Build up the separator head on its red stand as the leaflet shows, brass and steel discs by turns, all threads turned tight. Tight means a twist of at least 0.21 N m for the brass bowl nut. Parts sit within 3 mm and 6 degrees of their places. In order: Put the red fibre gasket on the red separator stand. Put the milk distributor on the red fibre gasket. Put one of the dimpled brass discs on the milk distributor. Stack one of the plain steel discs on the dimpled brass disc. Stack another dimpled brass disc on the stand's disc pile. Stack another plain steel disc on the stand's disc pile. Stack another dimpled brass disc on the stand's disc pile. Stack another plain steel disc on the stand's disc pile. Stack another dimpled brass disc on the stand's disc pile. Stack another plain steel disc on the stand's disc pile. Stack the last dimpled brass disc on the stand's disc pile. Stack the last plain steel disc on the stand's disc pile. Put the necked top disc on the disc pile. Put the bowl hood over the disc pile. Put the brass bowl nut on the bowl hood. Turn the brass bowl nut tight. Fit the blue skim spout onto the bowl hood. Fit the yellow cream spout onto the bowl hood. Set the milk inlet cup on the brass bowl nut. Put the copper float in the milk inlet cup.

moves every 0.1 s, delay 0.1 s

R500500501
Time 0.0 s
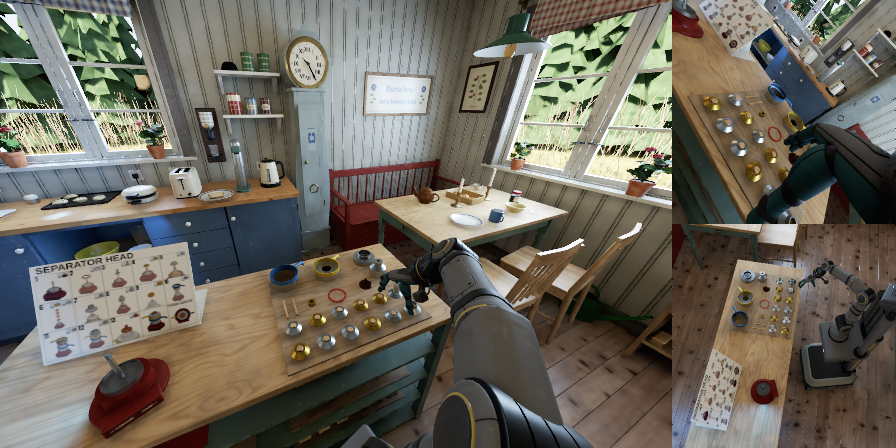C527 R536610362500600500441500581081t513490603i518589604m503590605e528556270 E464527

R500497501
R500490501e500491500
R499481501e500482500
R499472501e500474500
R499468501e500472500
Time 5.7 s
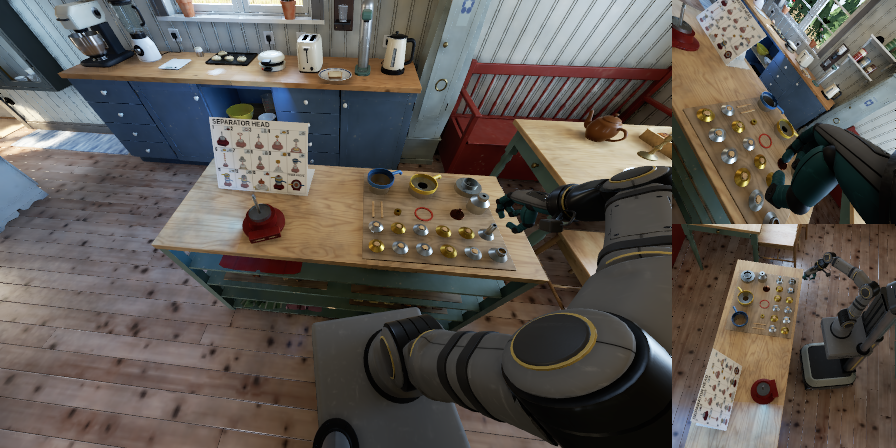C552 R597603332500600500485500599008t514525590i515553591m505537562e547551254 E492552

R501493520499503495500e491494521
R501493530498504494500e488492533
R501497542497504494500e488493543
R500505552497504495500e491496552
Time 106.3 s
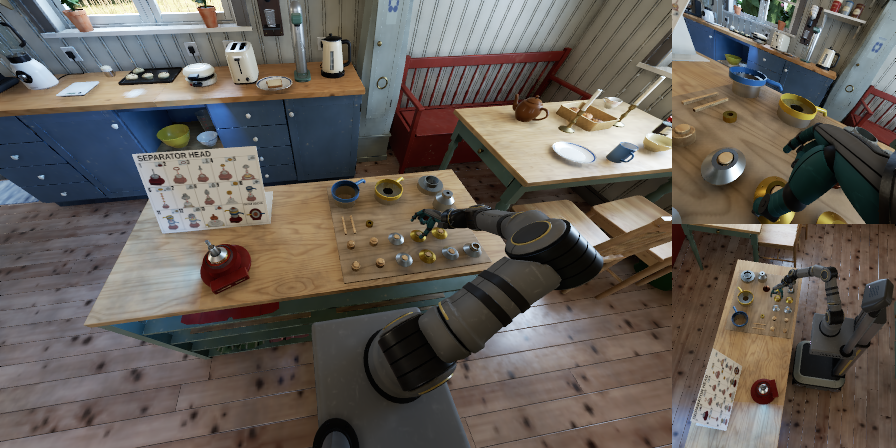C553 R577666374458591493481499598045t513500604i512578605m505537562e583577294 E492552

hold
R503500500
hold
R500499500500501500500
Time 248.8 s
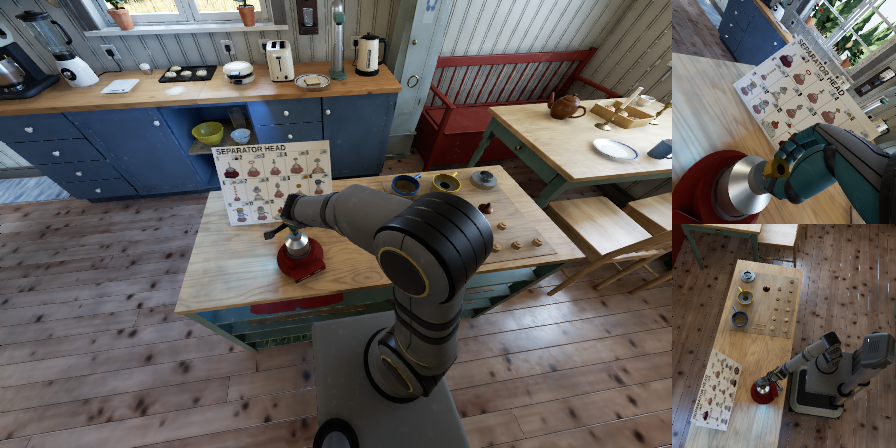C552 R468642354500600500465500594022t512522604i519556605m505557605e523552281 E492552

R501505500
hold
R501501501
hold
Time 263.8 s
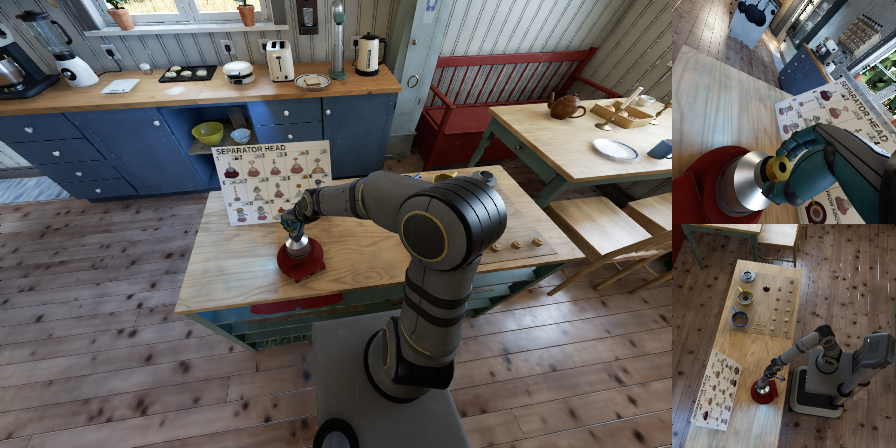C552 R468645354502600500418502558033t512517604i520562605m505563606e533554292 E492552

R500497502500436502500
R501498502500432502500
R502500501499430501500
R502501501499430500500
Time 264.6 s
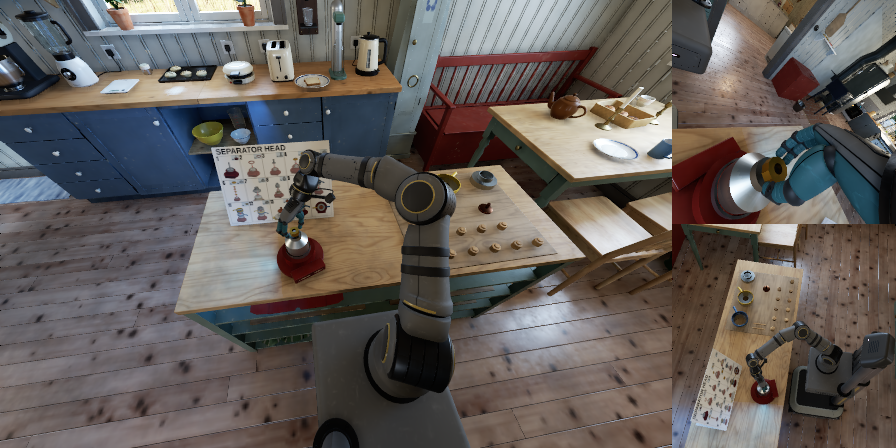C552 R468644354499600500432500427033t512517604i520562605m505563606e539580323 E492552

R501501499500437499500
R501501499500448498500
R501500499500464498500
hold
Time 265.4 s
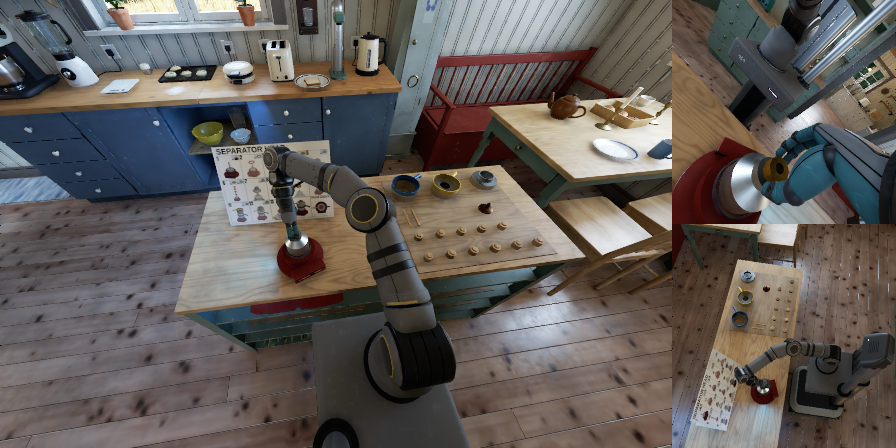C552 R468644354500600500514500401033t512517604i520562605m505563606e519592327 E492552

Rt500505500i500496500m500494499
Rt500505500m500494499
Rt500504500i500496500m500495500
Rt500499500i500496500m500501500
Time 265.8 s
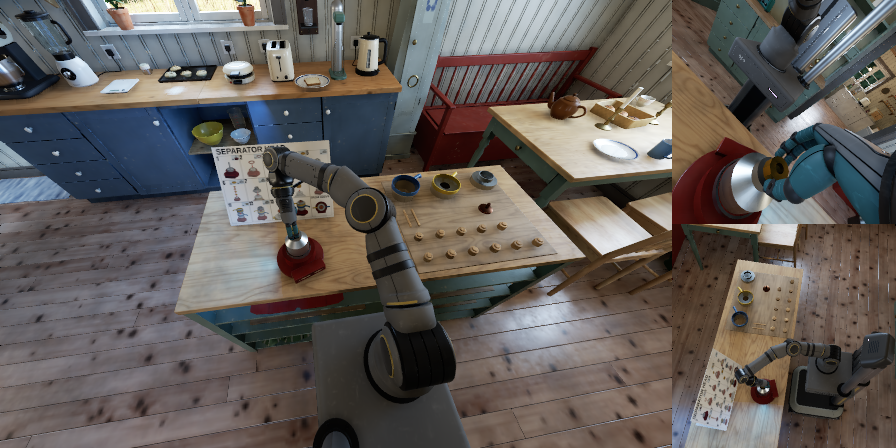C552 R468644354500600500514500401026t513520605i520559605m505558605e518592327 E492552

Rt500501500i500501500m501500500
Rt501510498i499498500m500496499
Rt502517495i499494498m500492497
R501500500500504500500t501515496
R501500500500523500500t501515496i499493498m499492497
R501499500500544500500
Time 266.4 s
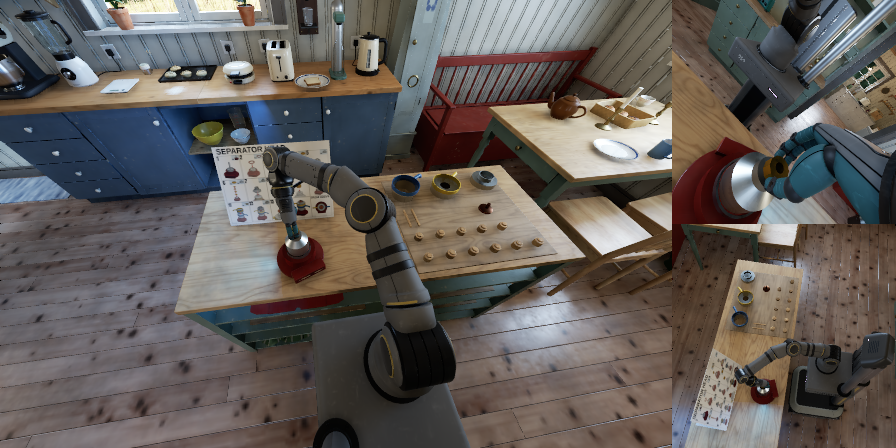C552 R468645354500600500513500401022t513522604i520558605m506556605e519592327 E492552

R501499500500561501500t502515496
R501499500500568501500t502517495i499492498
R501499500500570501500t502519494i499491498m500491497
R501499500499571500500t502520494
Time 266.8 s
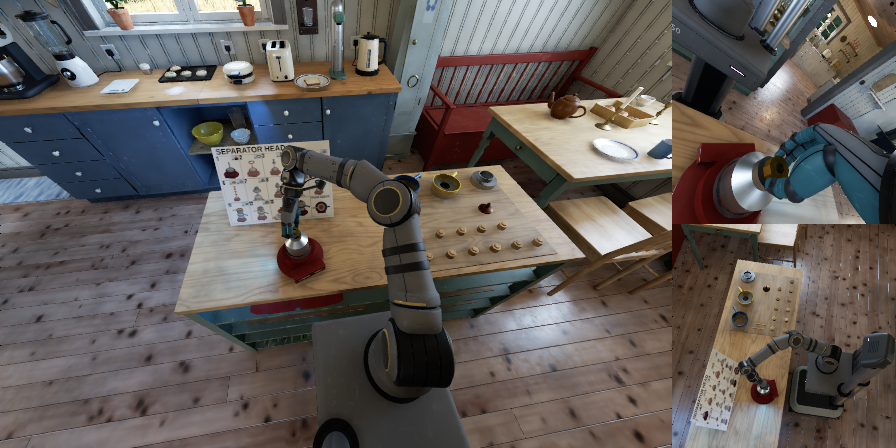C552 R468645354500600501460501408022t512522604i520558605m505556605e531585326 E492552

R501499500499571501500i499491498m500491497
R501499500499571501500
R500499499500570501500
R500500499500570500500
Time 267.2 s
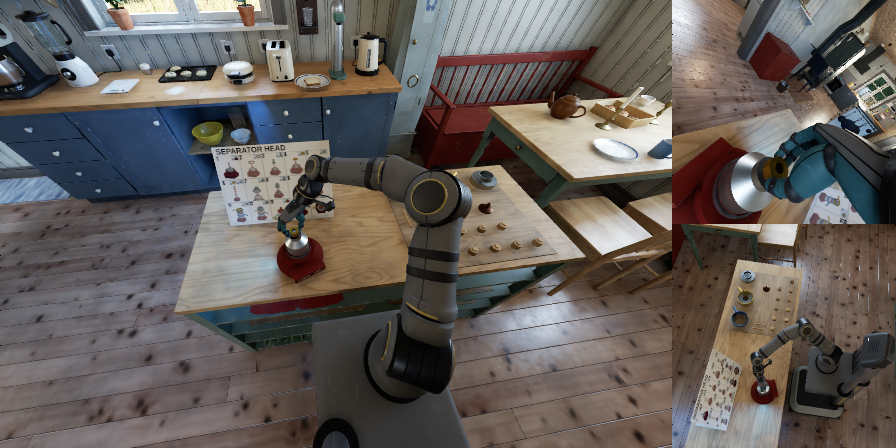C552 R468645354500600500407500464022t512522604i520557605m505556605e544571315 E492552

R500501500500570500500
R501501500500567499500t504521493
R501500500500557500500
R501500500501546500500
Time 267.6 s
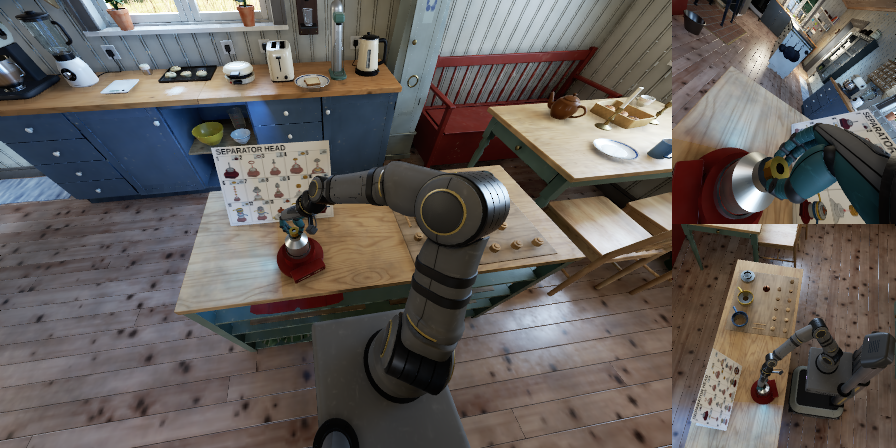C552 R468645354501600499408501540021t511522604i520556605m505556605e538557297 E492552

R500500500501538501500
R500499500501534500500
R499499500500534500500
R499500500500535500500
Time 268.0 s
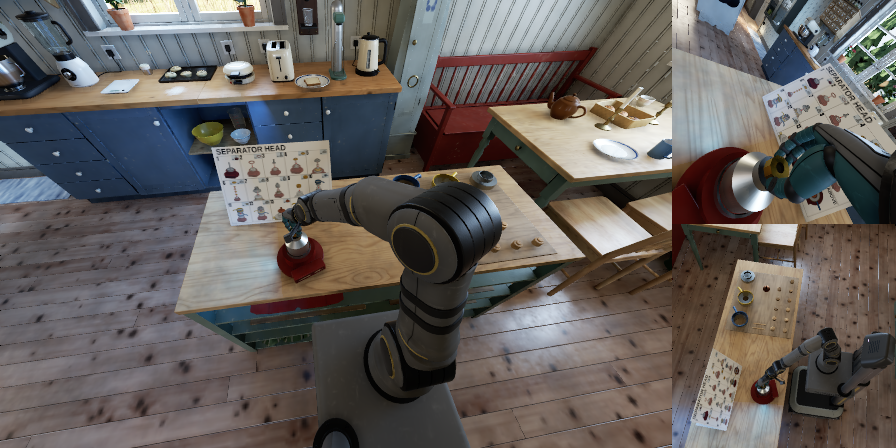C552 R468645354500600499438500578021t512523604i520557605m505556605e527553286 E492552

R500499501500537499500
R500499501501541499500
R500499501501550498500t505519494i499490497m500490496
R500499502501559498500
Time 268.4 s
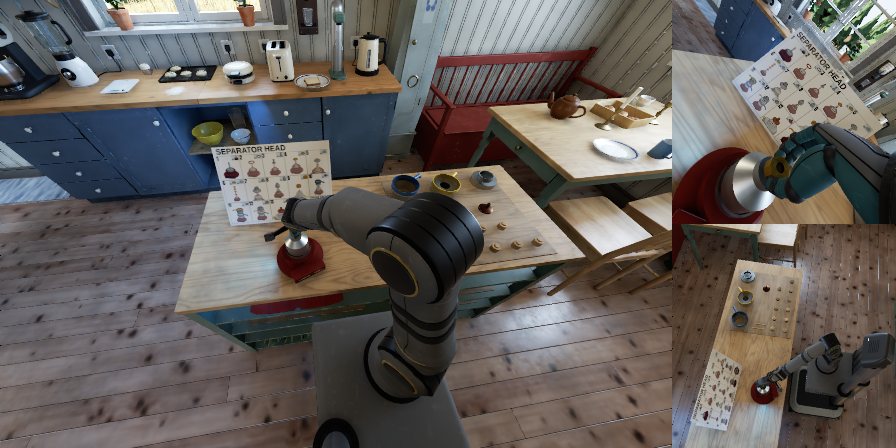C552 R468645354499600498474502597021t511523604i520558605m505557605e521553281 E492552

R499499502501566498500
R499499501501569498500
R499499501501570498500
R500499501501570498500e458532526
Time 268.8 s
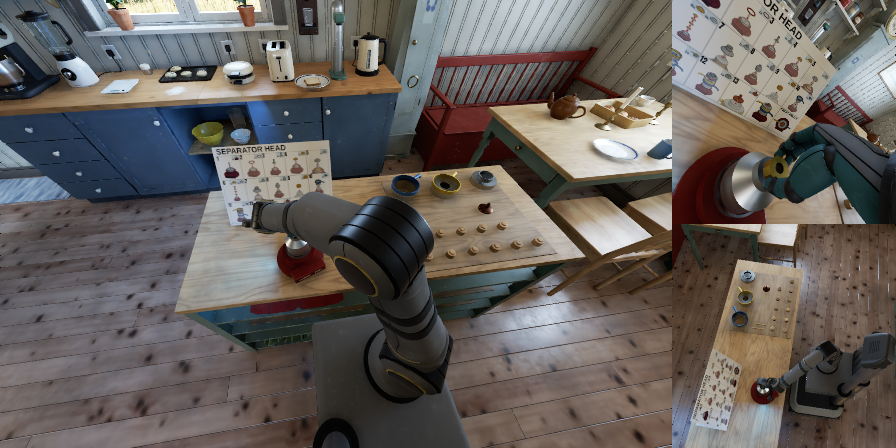C552 R468645354499600499541502591022t512522604i520557605m505556605e510557284 E492552

R500499501500570499500
R500500501500570499500
R500500501499570499500
R500499501499566499500
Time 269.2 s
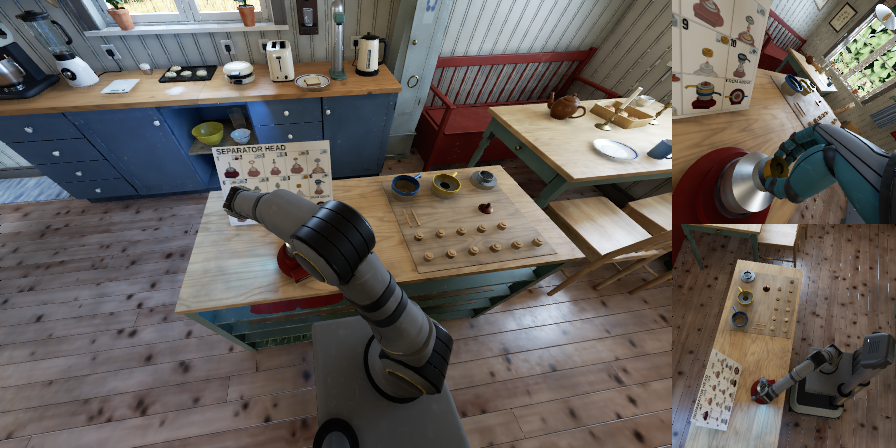C552 R468645354499600500593501535022t512522604i520557605m505556605e498567293 E492552

R500499501499556499500
R501499501499543499500
R501499501499526499500
hold
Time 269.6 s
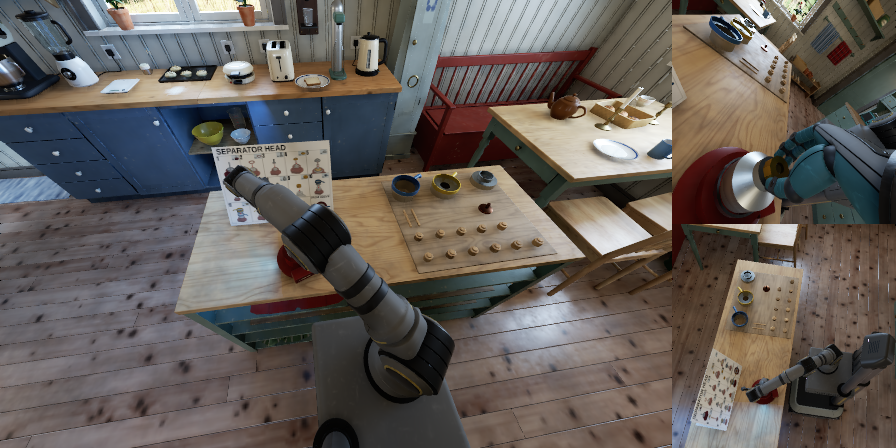C552 R468645354499600500595501470021t512522604i520557605m505556605e493579302 E492552

hold
R501499501
hold
Rt505519494i498492498m500492497
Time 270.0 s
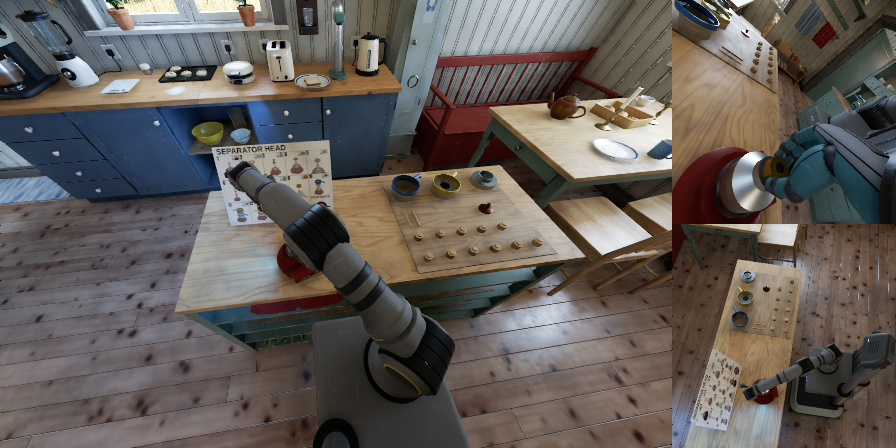C552 R468645354499600500591501459022t512522604i520557605m505556605e492581304 E492552

Rt502508498i499496499m500496499
Rt500499500i501500500m500501500
Ri501501500
Rt500499500i500502500m500501500
Rt500498500i500502500m500502500
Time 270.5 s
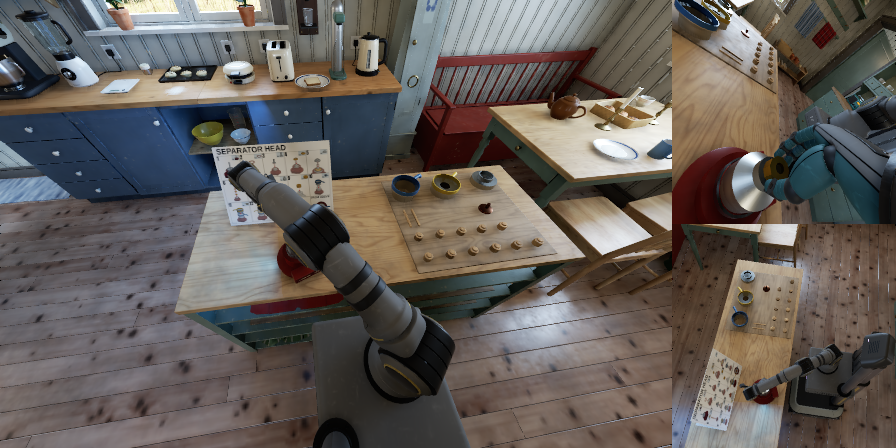C552 R468645354500600500591500459025t512520604i521559605m505558605e492581304 E492552

Rt500496500i500503500m500504500
Ri500502500
hold
Rt501499500
R501500500500499500500
R501500500500485500500
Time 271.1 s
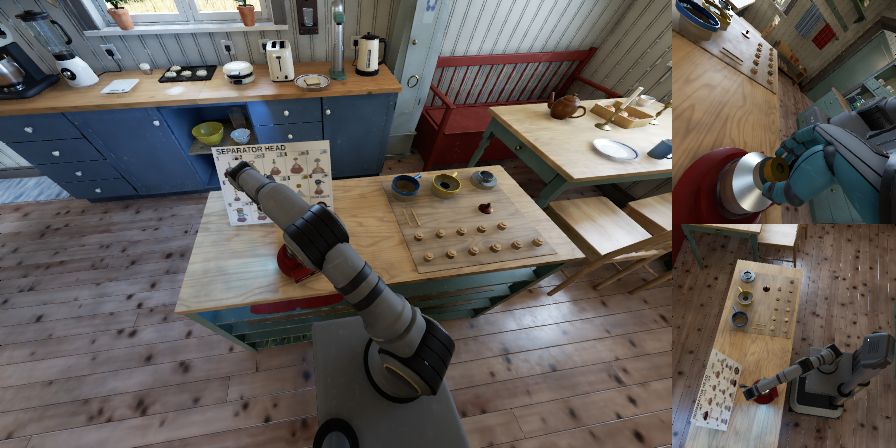C552 R468645354500600500592500460032t512516604i521561605m505562605e492581304 E492552

R501499500500464500500
R501499500500444500500
R501499500500434500500
R501499500500430500500
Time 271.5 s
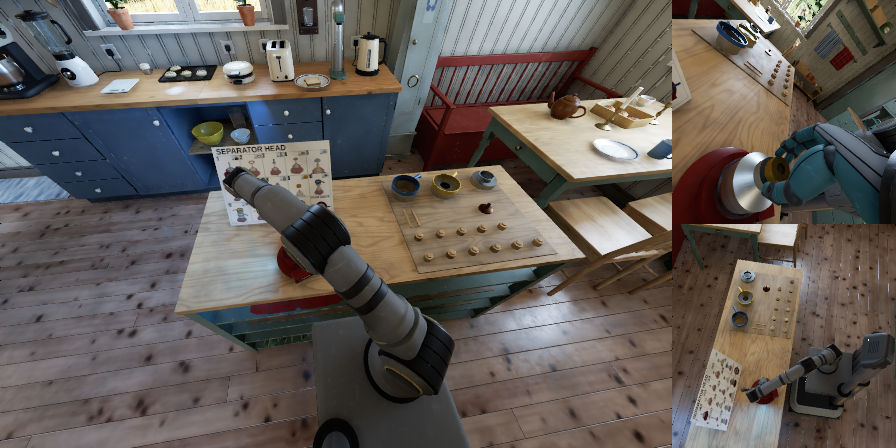C552 R468645354500600500599500488032t512516604i521561605m505562605e493576299 E492552

R501498500500430500500
R500498499500429500500
R500499499500430501500i499501500
R500499499500430501500
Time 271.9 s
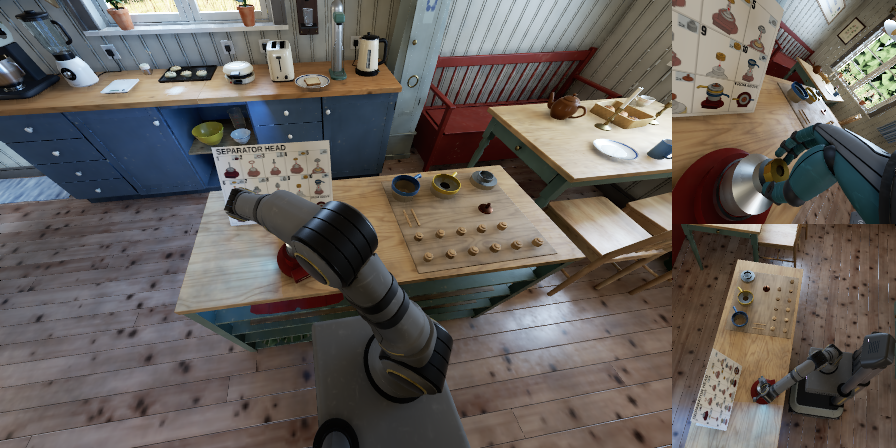C552 R468645354500600499579500561032t512516604i521561605m505562605e501563289 E492552

R501500499500430501500
R501499499501431501500
R501500499500432501500
R501499500500440501500
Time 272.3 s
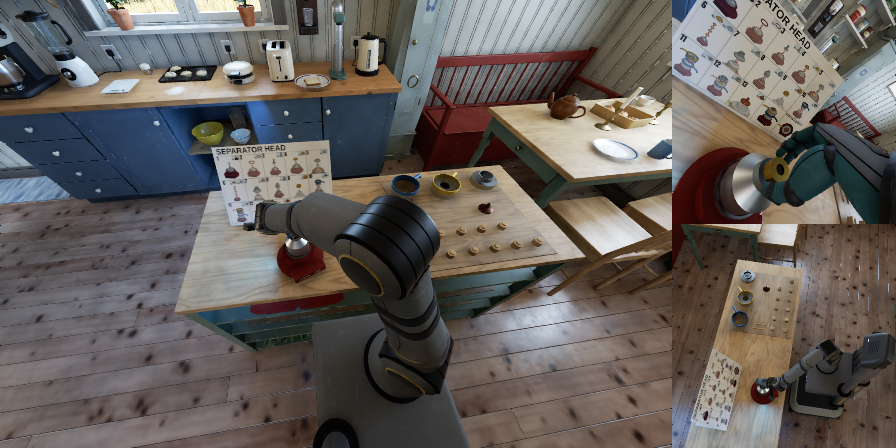C552 R468645354500600499512501599033t512516604i520562605m505562605e515555283 E492552

R501499501500450501500
R501498503501459501500
R501499503501464501500
R502499503500465501500
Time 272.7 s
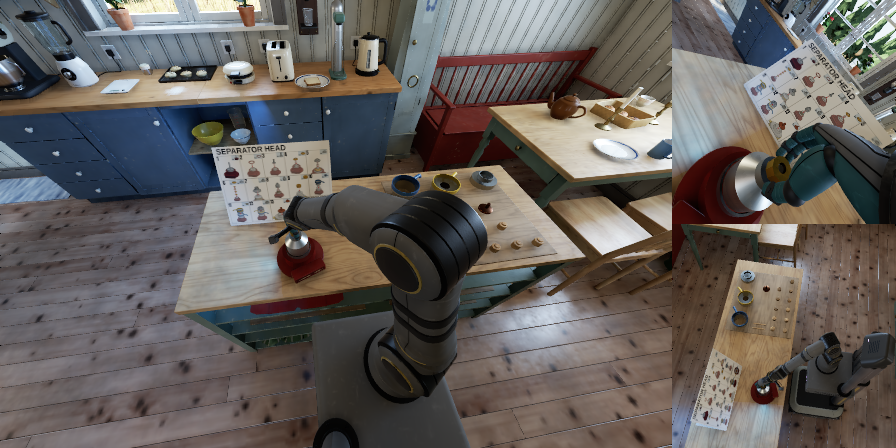C552 R468645353501600499453501588033t512516604i520562605m505562605e523553283 E492552

R501499502500464501500
R500498502499462502500e534509533
R499497502499459502500
R499497502499451502500
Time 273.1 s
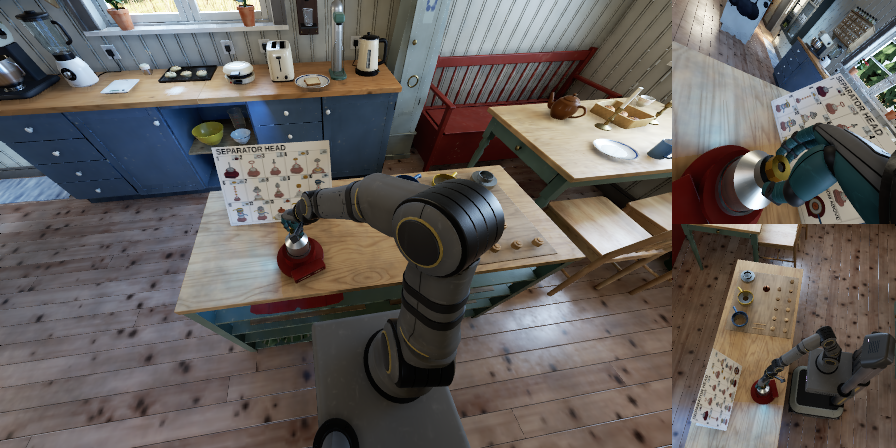C552 R468645354502600500422501563033t512516604i520562605m505562605e531554290 E492552

R499497502499441502500
R500497501499434502500
R501498502499431502500
R502499501499430501500
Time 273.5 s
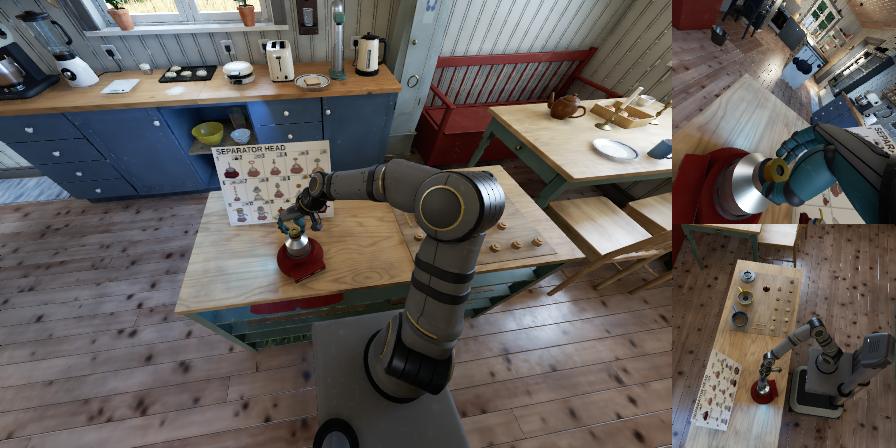C552 R467645354501600500400501507033t512516604i520562605m505562605e542562305 E492552

R502500501499430500500
R502501501499430500500
R501501501500431500500
R501501501500431500500
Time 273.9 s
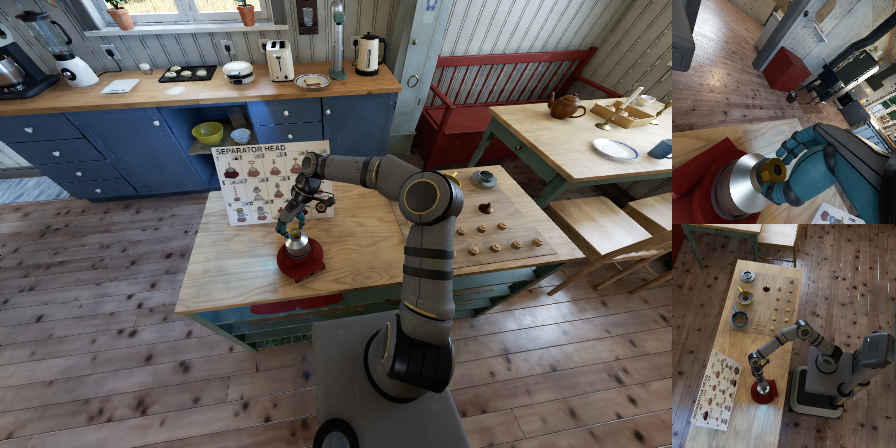C552 R468644354499600500424500435033t512516604i520562605m505562605e540577320 E492552

R501501500500432499500
R501501499500441498500
R501500499499453498500
R501500499500471498500
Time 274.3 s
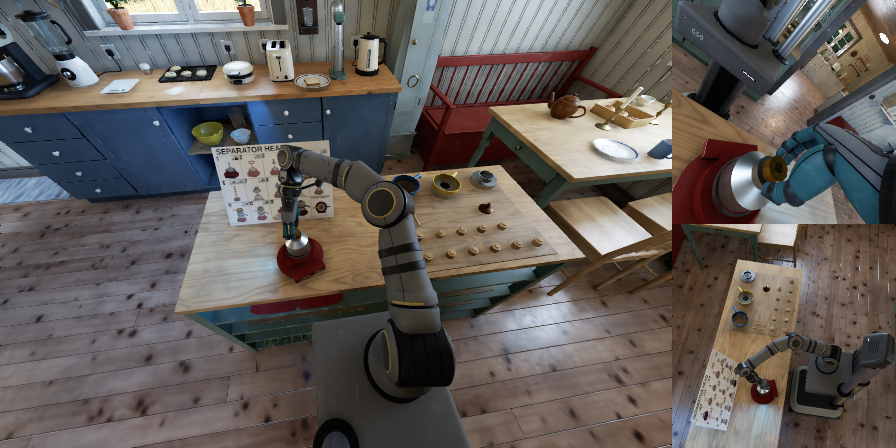C552 R468645354498600500489500401033t512516604i520562605m505562605e524589327 E492552

R501499500500485499500
R501500500
hold
hold
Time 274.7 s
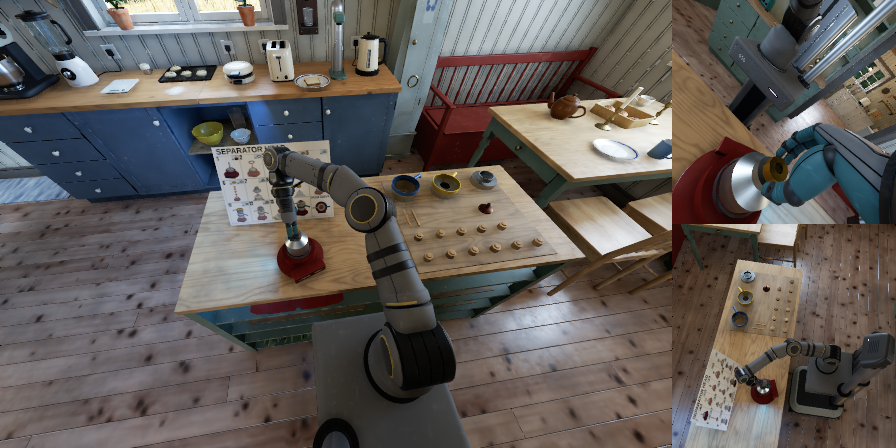C552 R468644354500600500515500401033t512516604i520562605m505562605e518592327 E492552

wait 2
Rt500505500i500496500m501495500
hold
Rt500505500i500496500m500495500
R501499500t500504500i500496500m499500500
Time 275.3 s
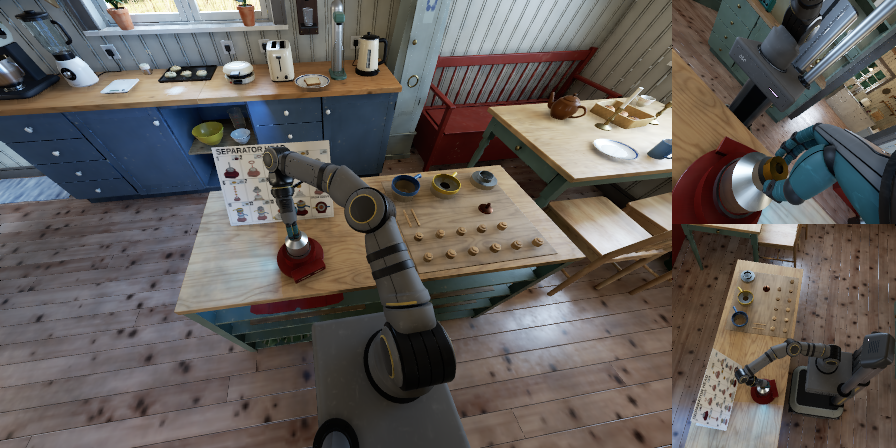C552 R468645354500600500515500401027t512520604i520560605m506559605e518592327 E492552

Rt500501500i500501500m500499500
Rt501508498i500497499m500495498
Rt501514496i499494498m500492497
hold
R501499500500512500500t501514496i499493499m500492498
R501499500500532500500
R501499500500552500500t501514496
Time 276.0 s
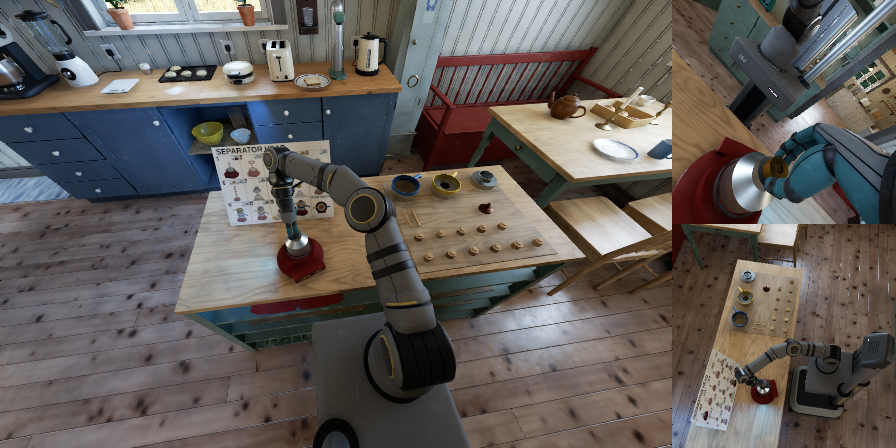C552 R468645354500600500514500401023t513522604i520558605m505558605e519591327 E492552

R501499500500564500500t501515496i499493498m500491497
R501499500499569500500t502517495i499492498
R501499500499571501500t502519494i499491498m499490496
R501499500499571501500
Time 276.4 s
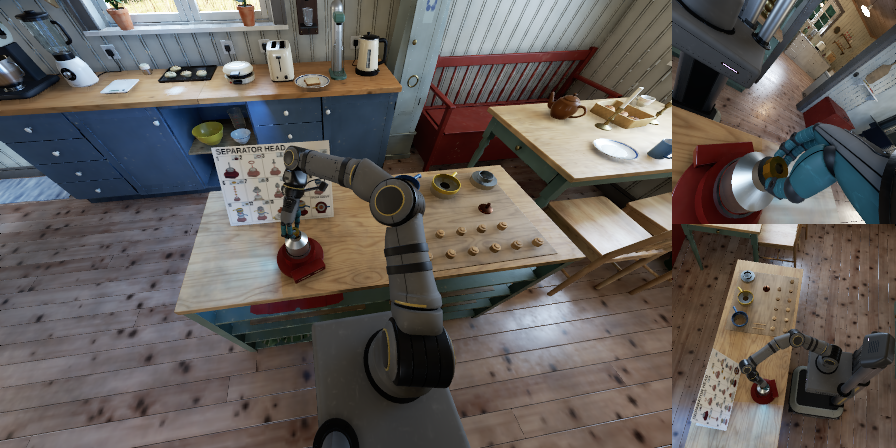C552 R468645354501600501453501412022t512522604i520557605m506557605e532583325 E492552

R500499500500571501500
R500499500500570500500
R500500500500570500500
R500500500500570500500
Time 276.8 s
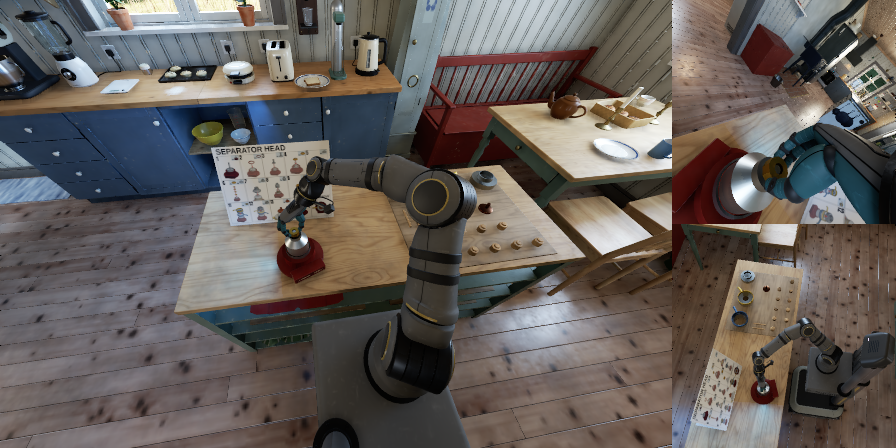C552 R468645354500600500404500472022t512522604i520556605m505556605e543569313 E492552

R501501500500570500500
R501501500500564500500
R501500500501553500500t504520493
R501499500501542500500
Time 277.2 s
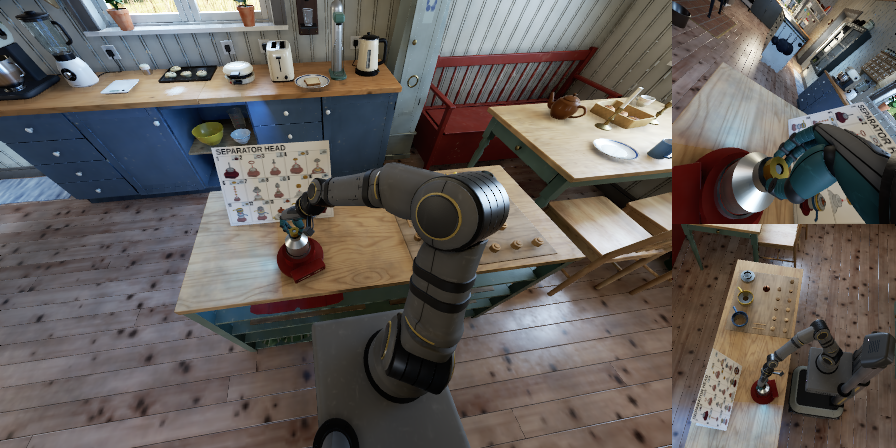C552 R468645354501600499408501539022t511522604i520556605m505556605e536556295 E492552

R500499500501535500500
R500499500500533500500
R499499500500534500500
R499499500500536500500
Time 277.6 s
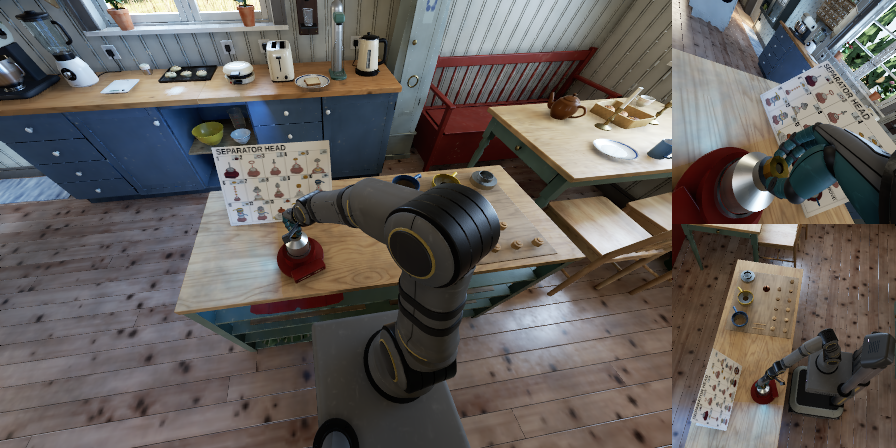C552 R468645354500600499441500581021t512523604i521557605m504556605e526553285 E492552

R500499501501537499500
R500499501501544499500
R500499502501554498500t504518495i498490497
R500499502501563498500
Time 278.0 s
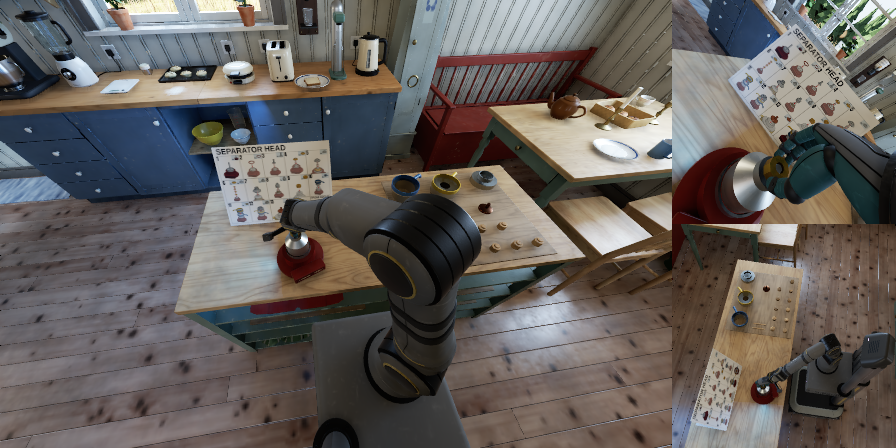C552 R468645354499600499478501598021t512523604i521557605m504557605e520553281 E492552

R500499502501568498500
R500499501501570498500
R500499501500570498500
R500499501500570499500t503520494i498492498m501492498e459534527
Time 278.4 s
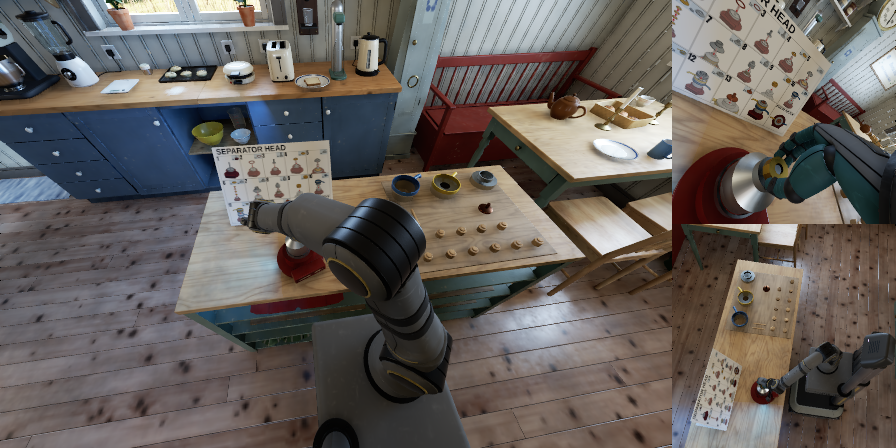C552 R468645354499600499539501592022t512522604i520557605m505556605e508558284 E492552

R500499501500570499500
R500500501500570499500
R500500501499570499500
R500500501499562499500
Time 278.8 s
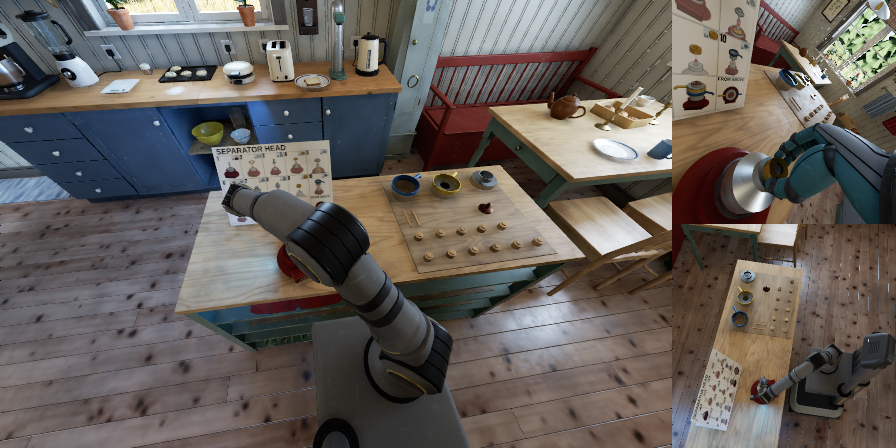C552 R468643352499600500596501529022t512522604i520557605m506556605e497566292 E492552

R500500501499552499500
R501499501499535499500
R501499501499520499500
hold
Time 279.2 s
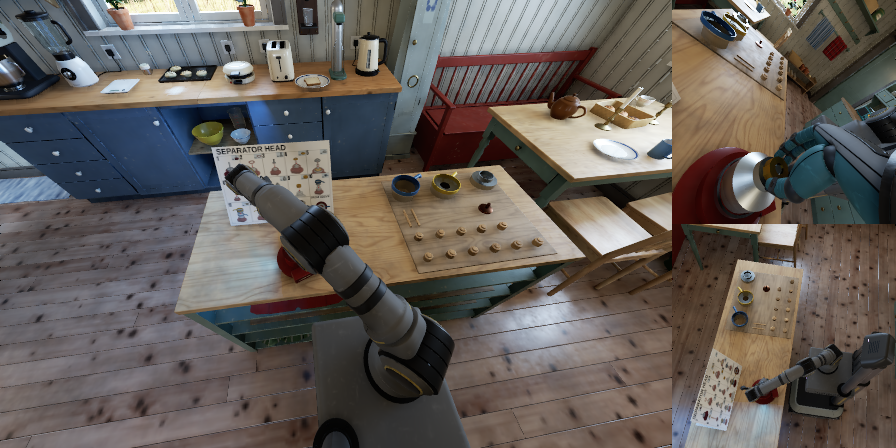C552 R468645354499600500594501466022t511522604i520557605m506557606e492580302 E492552

hold
hold
Rt505519494
Rt502509498i499496499m500496499
